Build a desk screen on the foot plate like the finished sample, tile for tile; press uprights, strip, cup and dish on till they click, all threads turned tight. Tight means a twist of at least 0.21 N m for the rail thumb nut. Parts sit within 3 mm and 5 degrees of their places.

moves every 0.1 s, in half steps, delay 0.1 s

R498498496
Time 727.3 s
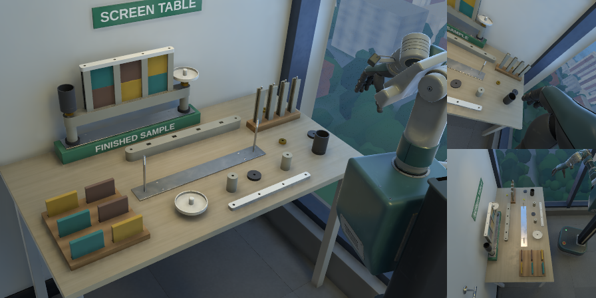C536 R622670563500600500471500596096t515488623i521606624m504606625r487607622l472604602e707651536

Rm500498500
Ri498500500m500481499r500489501l500498501
R499500499i496500500m500456485r500458494l502476507
Ri495500500m502445462r502437467l506446496
Rm502458456r503449447l507439468
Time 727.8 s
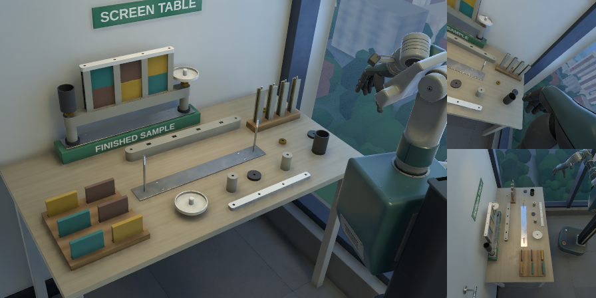C536 R622670563500600500471500596092t515488623i519606624m504585623r487591622l472598605e707651536

Ri498500500m502482468r502476456l505461455
Rr501496479l501489465
Rm500499494l500501483
Rm500500496r500500498
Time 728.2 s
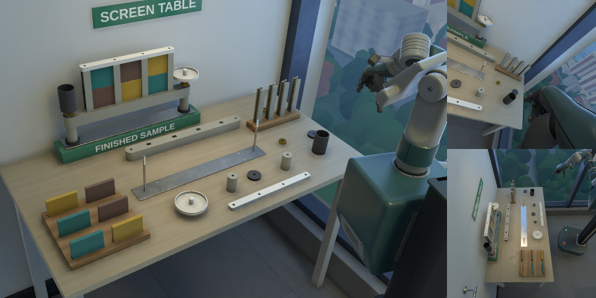C536 R622670563500600500471500596072t515488623i516605624m506544578r490539571l478539565e707652536

Rr500501496l501500497 B504501504
B513504516
Rr500500498 B525509532
Rr500500499 B537514546
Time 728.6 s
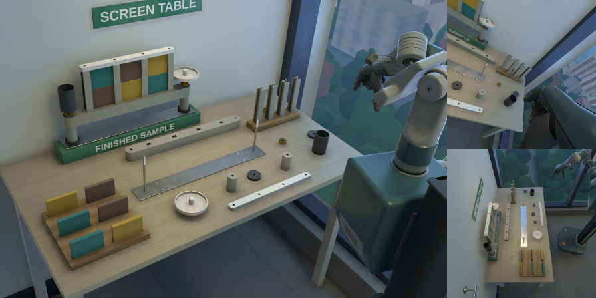C536 R618670565500600500468499595072t515488623i516605624m506544575r490540567l479539560e704652539

B545517555
B548518560
B546518559
B541516552
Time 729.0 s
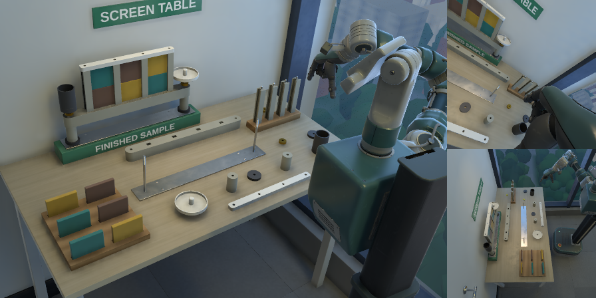C536 R589670578500600500455500589072t515488623i516605624m506544575r490540566l479539560e677651566

B532512540
B521507526
B508503511
hold
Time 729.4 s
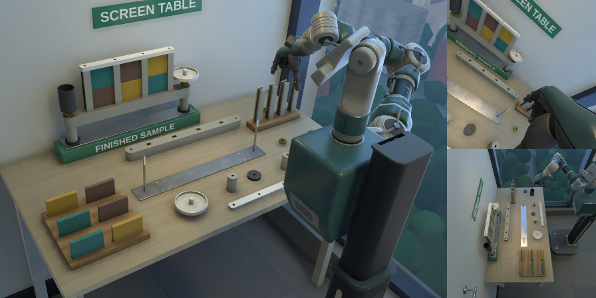C536 R562670586500600500444500583072t515488623i516605624m506544575r490540566l479539560e652651584

hold
hold
hold
hold
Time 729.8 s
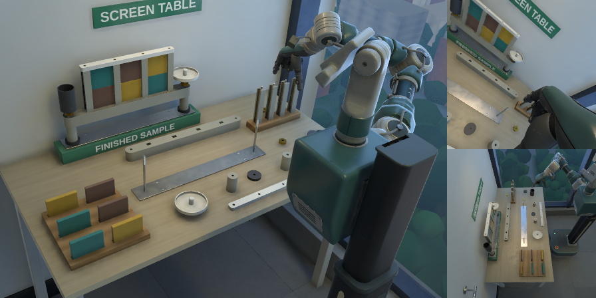C536 R564670585500600500444500583072t515488623i516605624m506544575r490540566l479539560e652651584

hold
hold
hold
R501474499500504503500t500505501i500495501
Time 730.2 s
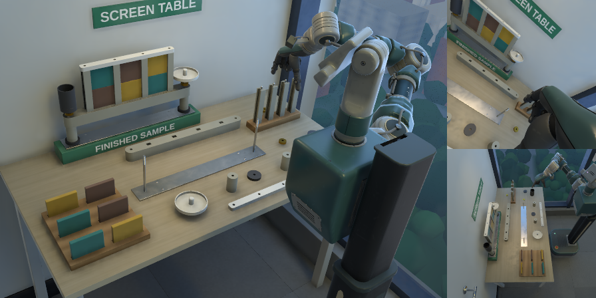C536 R563670585500600500444500583072t515488623i516605624m506544575r490540566l479539560e652652584

R505450507500508503500t500511501i500489501
R518438525500512506500t500512501i500489501
R536444547499516507500t500513500i500488500
R551474566499520510500t500507500i500494500
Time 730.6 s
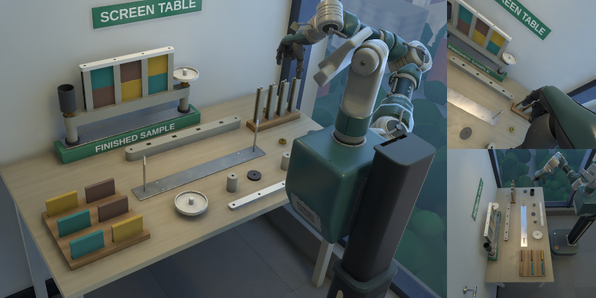C536 R566661589497600500450499586055t515499624i516594625m506544575r490540566l479539560e652649584

R557508577499524510500t500506500i500494500
R559532581500522508500t500507500i500494500m500500499l500500499
R559540581502518507500t500517500i500484500m500500497r500500497l500500498
R558540578500516506500t500504500i500495500m500499500r500500499l500500499
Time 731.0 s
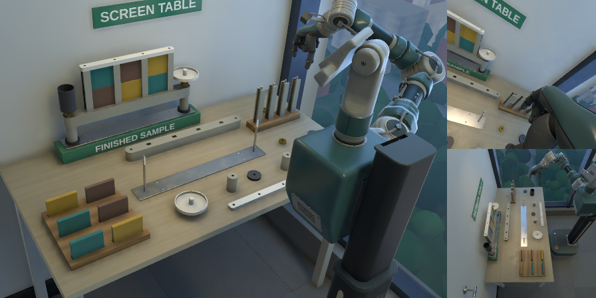C536 R578663606490599500464497593041t515508624i516585625m506544574r490540566l479539560e662655580

R558540578500516506500t500496500i500504500m500500501
R559540581502516507500t500492500r500500501l500500501
R559540581502516507500r500500501
R560540580500516508500
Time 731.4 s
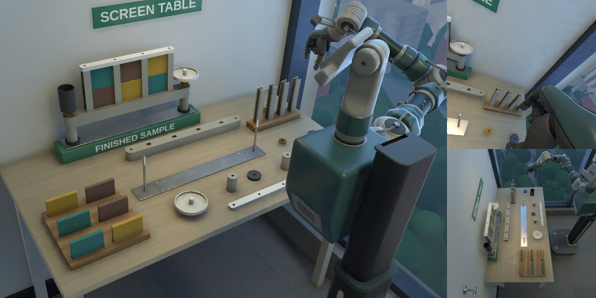C536 R589670621486599501473496596040t515509625i516585625m506544574r490540565l479539559e672662574

R560540580499516507500
R560542580500518506500
R557548577502518507500
R552558570500518508500
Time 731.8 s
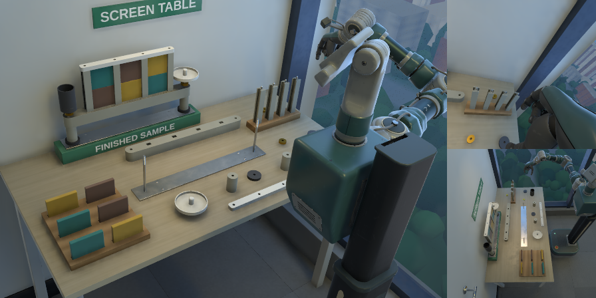C536 R603680641480598502487495599042t515508625i516586625m506544575r490540566l479539559e677666570

R548570563500520508500
R539584549500520508500
R528594534500518508500
R516602521502516507500
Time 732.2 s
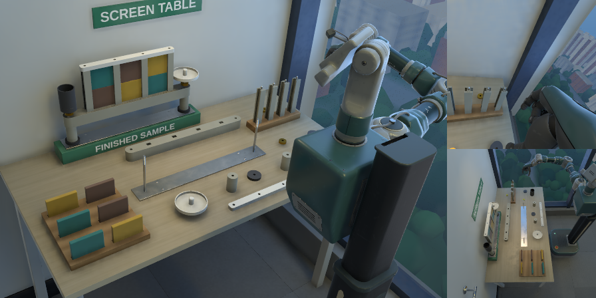C536 R612697654475597505501496600042t515508625i516586625m506544575r490540566l479539559e679669568

R507608507502516507500
R501608499500516508500
R501608496499516507500
R501610496499516507500
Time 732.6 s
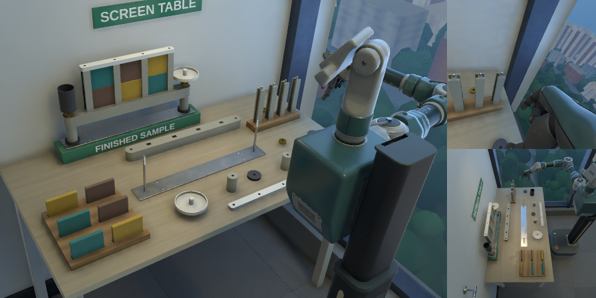C536 R614719656470595508513496599042t515508625i516586625m506544575r490540566l479539559e681672566

R500610497499516507500e489508512
R498606496500516506500e484512518
R498600496500516506500e482516516
R498580496500512506500e482518516
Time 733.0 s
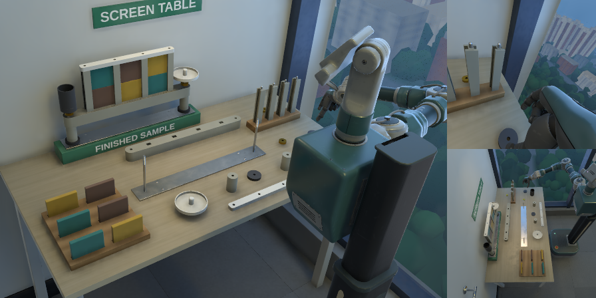C536 R614743656467594511524497597042t515508625i516586625m506544575r490540566l479539559e679674568

R501554496502508504500
R501526496501504501500
R501508496500502500500
hold
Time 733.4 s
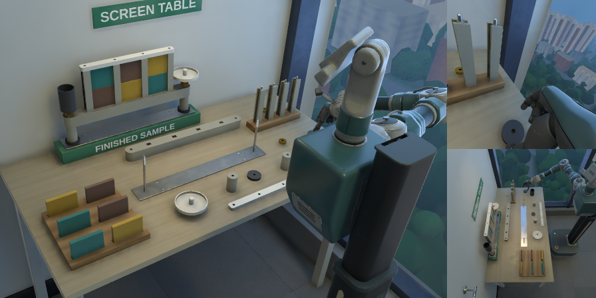C536 R614753656465593513529498596042t515508625i516586625m506544575r490540566l479539559e677677570

hold
R499498499
R499500499
R500512500
R500526500
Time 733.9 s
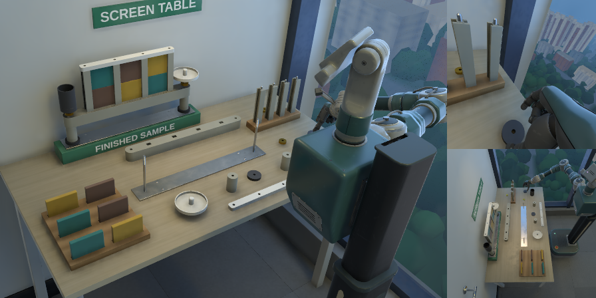C536 R614753657465593513529498596042t515508625i516586625m506544575r490540566l479539559e676677571

R499538499
R499540499t500503500i500497500
R500530497t500505500i500494500
R500518497t500505500
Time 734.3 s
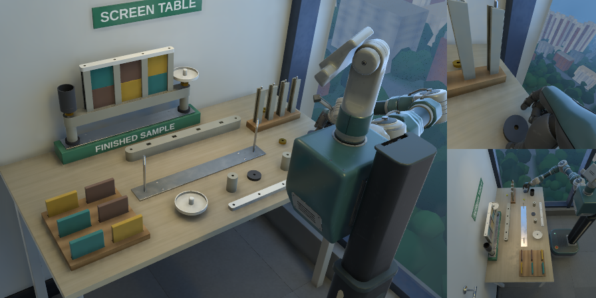C536 R614761657465593513529498596040t515509624i516585625m506544575r490540566l479539559e674679572

R498508496t500504500i500495500
R498504496t500503500i500495500
R500502497t500503500i500495500
Rt500503500i500495500
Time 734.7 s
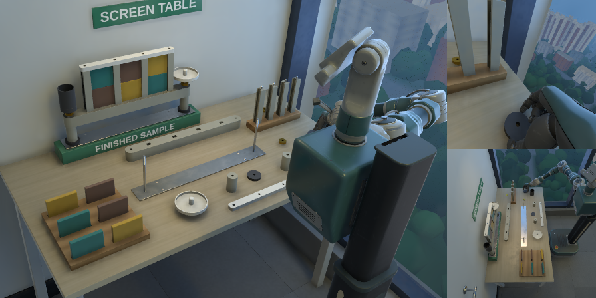C536 R614763657465593513529498596032t515514624i516578625m506544575r490540566l479539559e673681573

Rt500504500i500495500
Rt500503500i500498500
Rt500509499i500492499m500500498r500500498l500500498
Rt500515498i501487498m500500497r500500497l501500497
R499496499500500500500t500516497i501485497m500500497
R497476497500498500500t501518497i502484497m500500497r500500497l501501497
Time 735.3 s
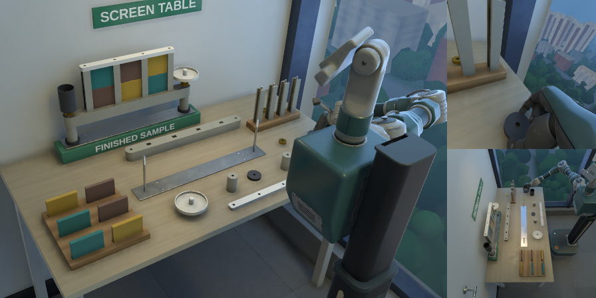C536 R614763657465593513529498596029t516515625i515575625m506544573r490540565l478539559e673681573

R491452495500496500500m500500497r500500497
R471438481500488500500i502483496m500500497l500500498
R446438467500482500500m500500497r500500497l500500498
R427442458500480500500
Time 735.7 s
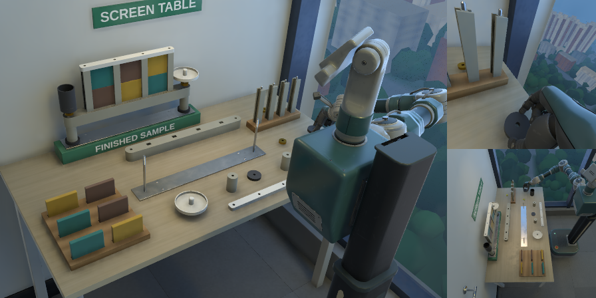C536 R611756656465593511525498597027t515517624i516574625m506544569r490540561l479540555e675678572

R417446454500478500500i501484497m500500497r500501497l500501498
R413448453500478500500
R414448451500478500500m500500497l500501498e484492515
R416448450501480501500m500500497r500501499e482488516
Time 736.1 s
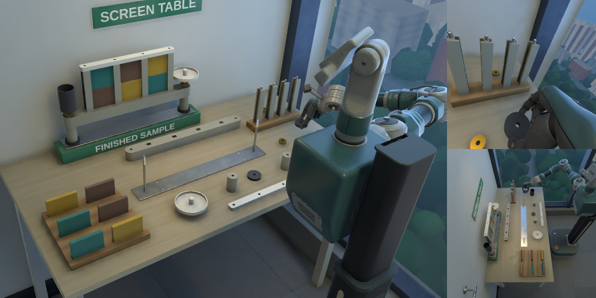C536 R595744647464593506510498599027t515517624i515574625m506544566r490541558l479541553e675677572

R414448448501480501500
R413448450500478500500
R414448451500478500500m500501500r499501499
R414448451500478500500
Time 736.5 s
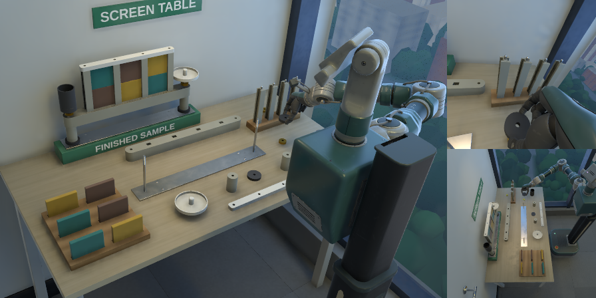C536 R579735638463593501497497600027t515517624i515574625m506544563r490541557l478541551e670675576

R416450450500478500500
R420452454500478500500
R429462459500478500500
R449488470499482501500
